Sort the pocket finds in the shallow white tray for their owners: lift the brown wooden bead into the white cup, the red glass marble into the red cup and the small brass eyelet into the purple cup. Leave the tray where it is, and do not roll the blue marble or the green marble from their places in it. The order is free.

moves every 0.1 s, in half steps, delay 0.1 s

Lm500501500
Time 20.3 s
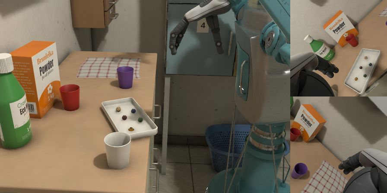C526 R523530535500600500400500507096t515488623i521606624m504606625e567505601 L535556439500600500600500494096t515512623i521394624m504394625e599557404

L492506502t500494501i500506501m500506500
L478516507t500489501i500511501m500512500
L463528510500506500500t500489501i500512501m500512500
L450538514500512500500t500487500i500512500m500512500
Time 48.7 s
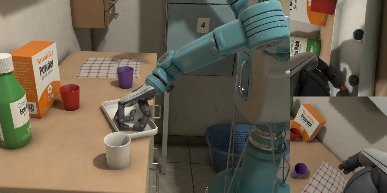C526 R523530535500600500400500507096t515488623i521606624m504606625e567505601 L491616436493584445600504493002t518466606i518442608m506456565e567537420

L500490500
L500492500m500500502
Lt500498500m500500502
L500498500
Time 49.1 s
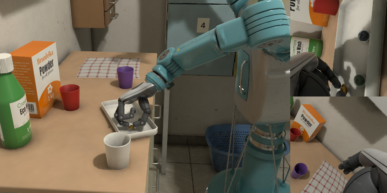C526 R523530535500600500400500507096t515488623i521606624m504606625e567505601 L491614436493583445600504492002t518466606i518442608m507456566e568536420

hold
hold
hold
L500492500
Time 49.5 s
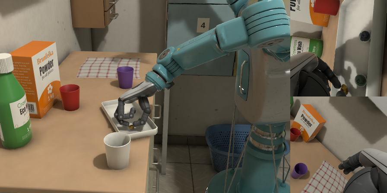C526 R523530535500600500400500507096t515488623i521606624m504606625e567505601 L491614436493583445600503493001t518465607i518442608m507456567e568536420

L500486500
L499480502
L497478505
L498472508
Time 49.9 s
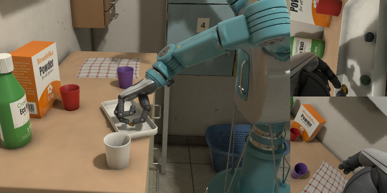C526 R523530535500600500400500507096t515488623i521606624m504606625e567505601 L491611436493583445600504492001t518465607i518442608m507456567e569535420

L497468510
L496464512
L493460517
L492458523500504500500
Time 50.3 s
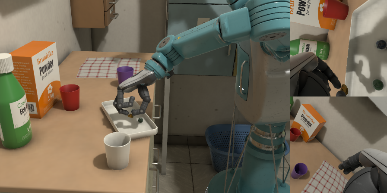C526 R523530535500600500400500507096t515488623i521606624m504606625e567505601 L491604438493583445600504493001t518465607i518442608m507456567e570532421

L490460527500508500500
L490466531500512500500
L487470536500514500500
L486478543500514500500t500498499i500503499
